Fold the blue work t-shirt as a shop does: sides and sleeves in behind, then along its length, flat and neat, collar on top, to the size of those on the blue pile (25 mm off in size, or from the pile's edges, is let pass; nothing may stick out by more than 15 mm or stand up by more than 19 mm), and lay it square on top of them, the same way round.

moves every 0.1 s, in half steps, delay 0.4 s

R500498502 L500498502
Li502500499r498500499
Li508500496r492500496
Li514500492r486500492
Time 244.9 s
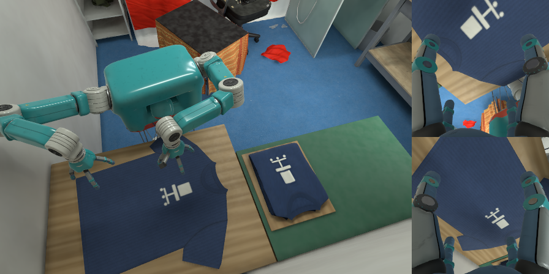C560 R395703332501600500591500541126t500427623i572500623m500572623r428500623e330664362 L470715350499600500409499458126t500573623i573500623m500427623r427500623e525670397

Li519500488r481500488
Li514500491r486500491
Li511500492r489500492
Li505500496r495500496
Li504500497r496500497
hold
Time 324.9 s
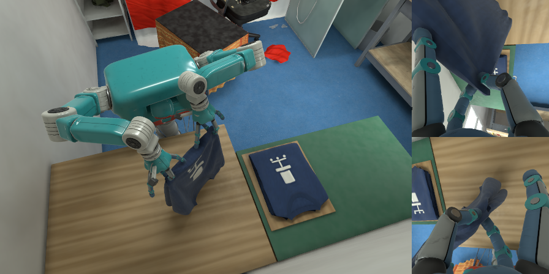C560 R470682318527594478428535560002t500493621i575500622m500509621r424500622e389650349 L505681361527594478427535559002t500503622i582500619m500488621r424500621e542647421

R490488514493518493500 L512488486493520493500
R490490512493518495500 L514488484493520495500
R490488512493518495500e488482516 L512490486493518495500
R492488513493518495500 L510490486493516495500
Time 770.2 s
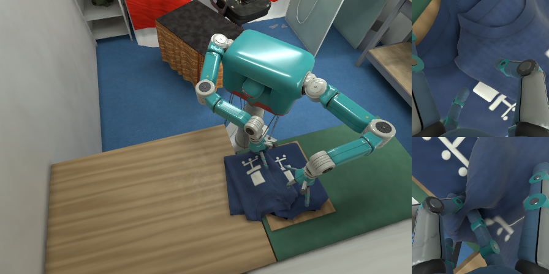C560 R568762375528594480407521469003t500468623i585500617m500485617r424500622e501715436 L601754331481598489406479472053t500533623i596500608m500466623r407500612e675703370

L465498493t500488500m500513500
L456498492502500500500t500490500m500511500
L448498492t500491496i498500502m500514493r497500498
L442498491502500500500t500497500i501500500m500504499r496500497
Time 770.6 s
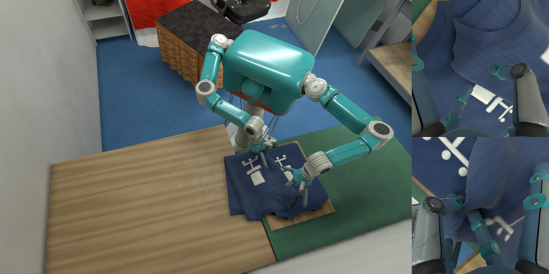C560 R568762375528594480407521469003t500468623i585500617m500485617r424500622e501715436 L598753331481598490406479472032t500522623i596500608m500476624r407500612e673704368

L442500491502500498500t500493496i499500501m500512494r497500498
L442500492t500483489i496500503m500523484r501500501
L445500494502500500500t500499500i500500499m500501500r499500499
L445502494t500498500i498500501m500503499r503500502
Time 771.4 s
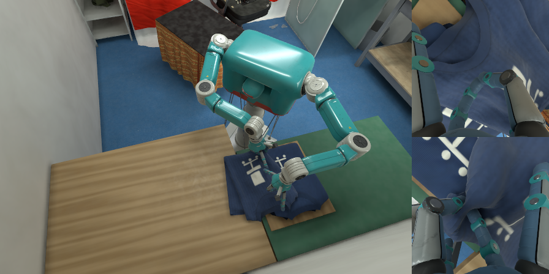C560 R568762375528594480407521469003t500468623i585500617m500485617r424500622e501715436 L573755327483598494406482471000t500507621i591500613m500496620r406500610e648711358

L441520501t500500501i503500497m500498501r497500497
L442526503500500498500t500501501
L448532502
L460536502500500498500
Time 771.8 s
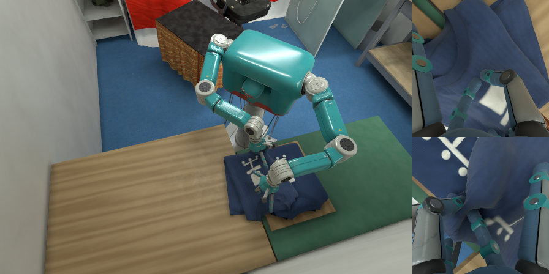C560 R568762375528594480407521469003t500468623i585500617m500485617r424500622e501715436 L562756326484599495406484470003t500509623i594500611m500492622r406500611e638712357

L476536502
L486534500
L494532499500500500500
L496526501
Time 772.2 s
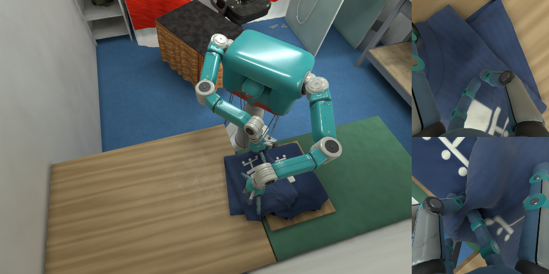C560 R568762375528594480407521469003t500468623i585500617m500485617r424500622e501715436 L550764326486599496406486470004t500509623i596500609m500491623r407500611e625715357

L498516500
L502510502
L502504502
hold
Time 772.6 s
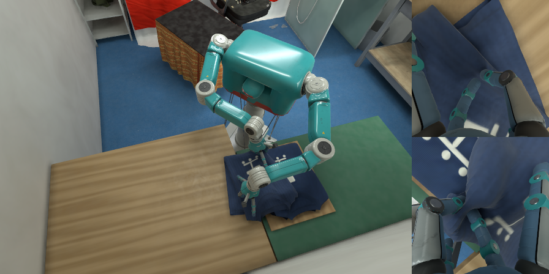C560 R568762375528594480407521469003t500468623i585500617m500485617r424500622e501715436 L547772326487599496405486470004t500509623i596500608m500491623r407500611e620719358

hold
hold
L500502502
L498508500
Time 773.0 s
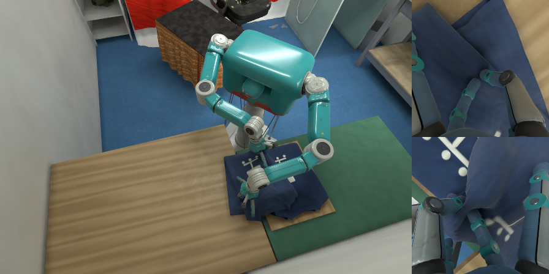C560 R568762375528594480407521469003t500468623i585500617m500485617r424500622e501715436 L547774326487599496405486470004t500509623i596500608m500491623r407500611e619720359

L498512500
L498512500
L500508502
hold
L502502502
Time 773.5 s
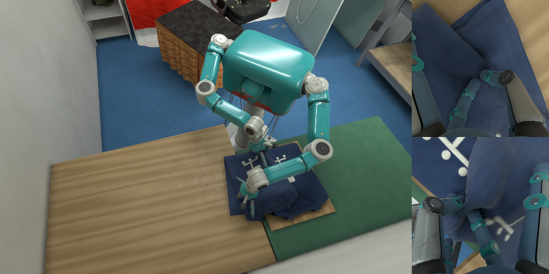C560 R568762375528594480407521469003t500468623i585500617m500485617r424500622e501715436 L546776326487599496405486470004t500509623i596500608m500491623r407500611e619721359

Lm500499501
Lt500501500
hold
hold
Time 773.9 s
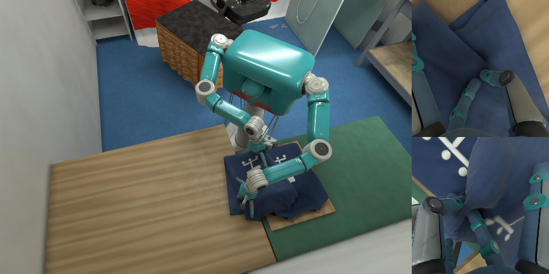C560 R568762375528594480407521469003t500468623i585500617m500485617r424500622e501715436 L546777326487599496405486470004t500509623i596500608m500491622r407500611e619722359

R498498500500500502500 L498500500
R496498501 L494500501m500498502
R492498501500500502500 L490500501498500502500m500497502
R486500500500500502500 L484500500499502504500
R482500501501500504500 L478500501
R480500501503500506500 L474500502499500504500
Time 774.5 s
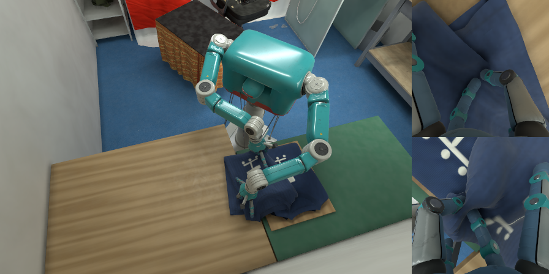C560 R568762375527594480407520469003t500468623i585500617m500485617r424500622e501715436 L546778326487599496405486470004t500510623i596500608m500492623r407500611e618722359

R478500501 L474500502499500506500
R478502499501500504500 L476500502499500506500
R478502499501500506500 L474500500499500504500m500497501
R478500499501502506500 L472500500499500504500
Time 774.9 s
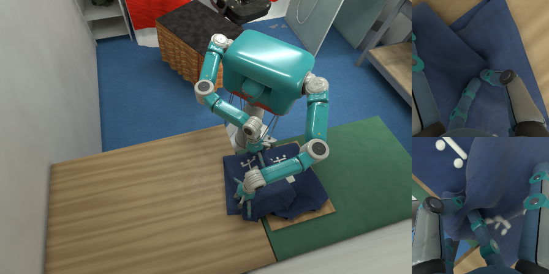C560 R564763375525595481407518469003t500468622i585500617m500485617r424500622e500714436 L542778325485599495406484471005t500510623i596500608m500491623r407500611e616722359

R478500501501502506500 L474500502499500506500
R478502501501500506500 L474500502497500507500
R480502499503500506500 L474500502
R480502499 L474500502499500504500
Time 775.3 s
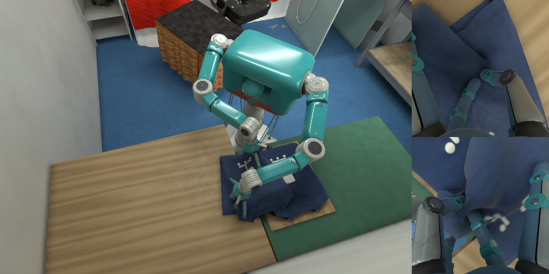C560 R559764375522596482406515469003t500468622i585500617m500485617r424500622e498714437 L537777325482598494406481471005t500510623i596500608m500491623r407500611e612722360

R482500501501500504500 L476500500499500506500
R484500502501500504500 L480500501
R490498501501500504500 L488500500
R494500501 L492500501498502502500
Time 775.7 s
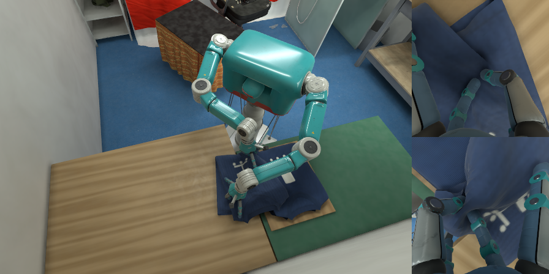C560 R555764375518597483406512470003t500468622i585500617m500485617r424500622e496713437 L532778325478597493407477471005t500510623i596500608m500491623r406500611e608722362

R498498500
L498500502m500498502
hold
R500498500
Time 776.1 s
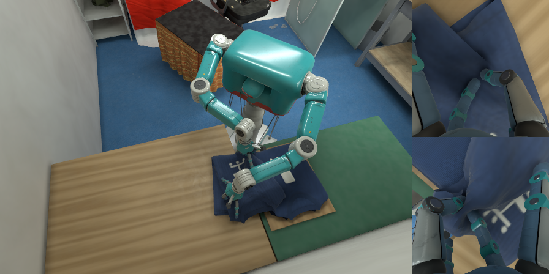C560 R551765375516597483405510470003t500468622i585500617m500485617r424500622e495713438 L528777325476597492408475472005t500510623i596500608m500491623r406500611e605723363

hold
hold
Lm500497501
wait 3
R498498502 L496500501
R494498501500500502500 L494500501
R488500502501500504500 L488500502498498502500
R484502502501500504500 L482500503499498504500
R480504501501500506500 L478500503499500504500
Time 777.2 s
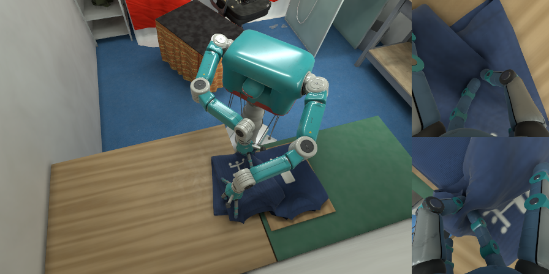C560 R551765375516597483405510470003t500468622i585500617m500485617r424500622e494713438 L528777325475597492408474472005t500510623i596500608m500491623r406500611e605723363

R478506501503500506500 L474500502497500505500
R478508503503500506500 L474498502497500507500
R478510503501500506500 L474498502497500507500
R480510503501500506500 L472498502497500507500
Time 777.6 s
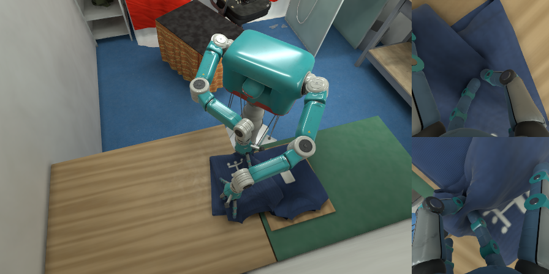C560 R549765375514598484405509470003t500468622i585500617m500485617r424500622e493713438 L525777325474596491408473471005t500510623i596500608m500490623r406500611e603723364

R482510503 L474498502497500505500
R482514503501500504500 L474498504497500505500
R484516502501500506500 L474498504497500505500
R488516502 L476498502497500505500m500498501
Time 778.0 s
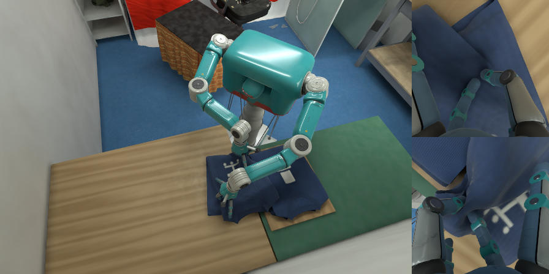C560 R543768375509598485405504470003t500468622i585500617m500485617r424500622e492713439 L519777325470595489409468472006t500510623i596500608m500490623r406500611e598723366

R490514503501500504500 L478498501497500505500
R492510503 L484498502499500504500
R496504503500500502500 L490498501
R498500500 Lm500499501
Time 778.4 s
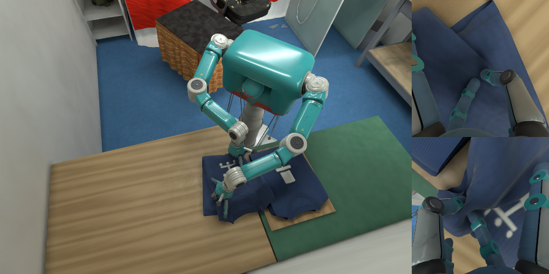C560 R540771375506599486405502470004t500468622i585500617m500485617r424500622e491714439 L514777325468594487410466473006t500510623i596500608m500490623r406500611e594722368

hold
hold
hold
hold
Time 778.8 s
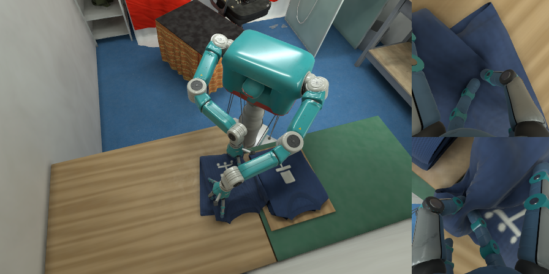C560 R538774376505599486405500470004t500468622i585500617m500485617r424500622e490715439 L511777325466593486411463473006t500510623i596500608m500490623r406500611e591722370

hold
L500496502
R500498502 L500494502498500500500m500499500
L500492502
L500494502498500502500
L500494502499500504500
L496496503499500504500m500501500
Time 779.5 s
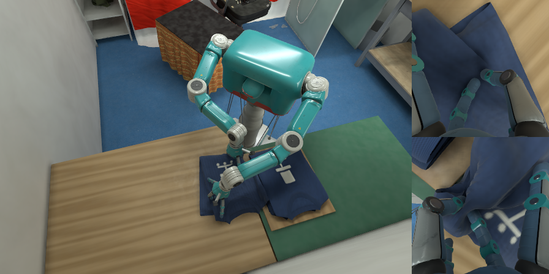C560 R538774376505599486405500470004t500468622i585500617m500485617r424500622e490715439 L511777325466593486411463473006t500510623i596500608m500490624r406500611e591722370

L489496506499500504500
L481496511499500504500
L479496511499500506500
L477496511499500506500
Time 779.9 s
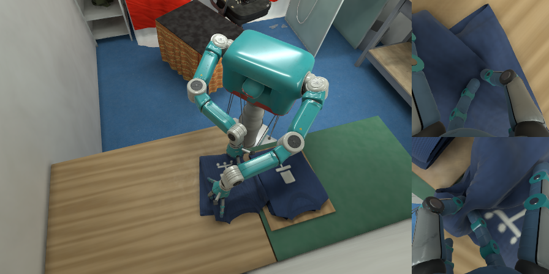C560 R538774376505599486405500470004t500468622i585500617m500485617r424500622e490715439 L511776325464592485412461473007t500510623i596500608m500490624r406500611e593722369

L477498511499500504500
L481496509
L489496506
hold
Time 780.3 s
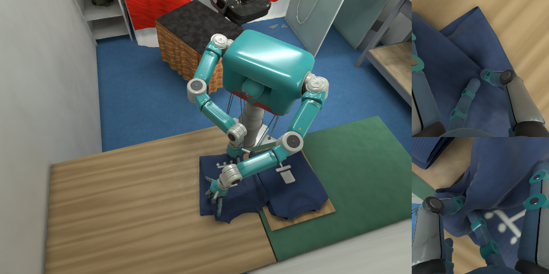C560 R538774376505599486405500470004t500468622i585500617m500485617r424500622e490715439 L507776327461591484413458474006t500510623i596500608m500490623r406500611e591723370

Lm500500499
hold
hold
hold
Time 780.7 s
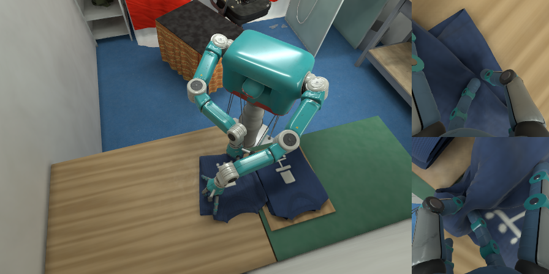C560 R538774376505599486405500470004t500468622i585500617m500485617r424500622e490715439 L503776328459590484414456474005t500510623i596500608m500491623r406500611e588723372

Lm500500501
hold
hold
hold
hold
hold
L500498502
hold
Lm500499500
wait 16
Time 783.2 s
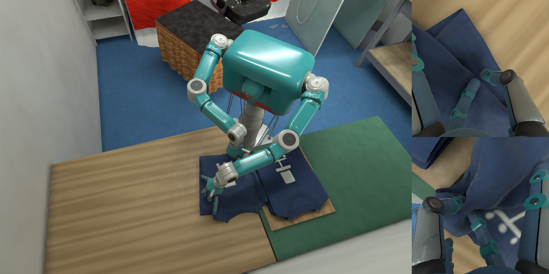C560 R538774376505599486405500470004t500468622i585500617m500485617r424500622e490715439 L503776328459590484414456474006t500510623i596500608m500491623r406500611e588723372

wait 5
L504492501
L508488501
L516482500500500498500
L522478499499500496500
L528482496501500496500
L534490495501500494500
L540494494501500494500
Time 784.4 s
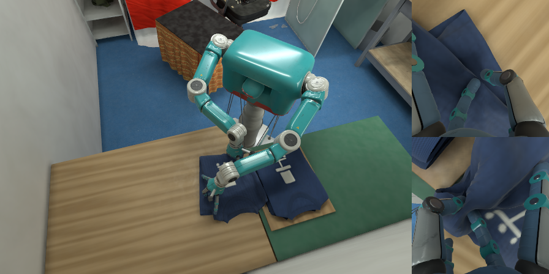C560 R538774376505599486405500470004t500468622i585500617m500485617r424500622e490715439 L504775328460590484414457474006t500510623i596500608m500490623r406500611e589722371

L545496491503500495500
L545498491503500495500
L543498491501500496500
L537498492501500496500
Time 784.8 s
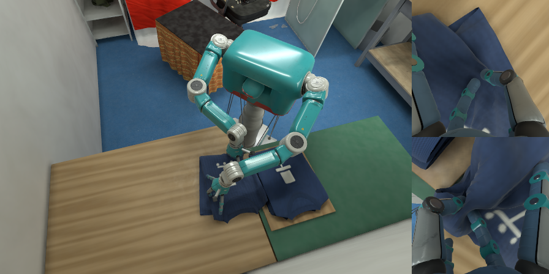C560 R538774376505599486405500470004t500468622i585500617m500485617r424500622e490715439 L510772327463592484412460474006t500510623i596500608m500490623r406500611e594721368

L533500493501500496500
L525506494501500496500
L518514495
L510516497
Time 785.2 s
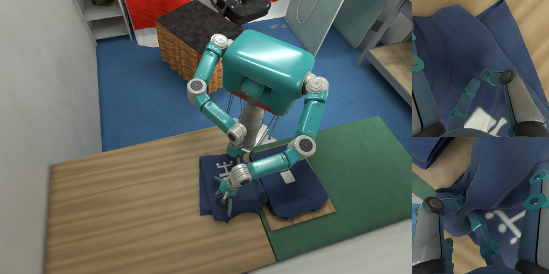C560 R538774376505599486405500470004t500468622i585500617m500485617r424500622e490715439 L521772325467593486411464473006t500510623i596500608m500490623r406500611e604721363

L506512499
hold
hold
hold
